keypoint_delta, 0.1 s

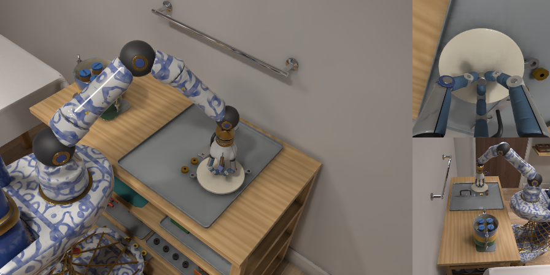R 111 1080 900, 1 100 0, -78 0 62, 13, tips 0 -15 145, 14 8 146, -12 7 145. Base. Camera 1121, 4 71 70, 100 -5 0

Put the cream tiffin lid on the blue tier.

R500456500490501508511500492t500513493i482489488m517490489 B500500500
